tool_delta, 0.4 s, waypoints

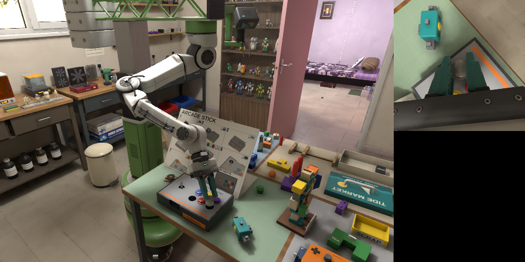R 42 578 676, 25 77 -58, -92 0 -39, 23. Base. Camera 686, 0 43 90, 100 1 0

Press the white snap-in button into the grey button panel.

R489499514500500500477
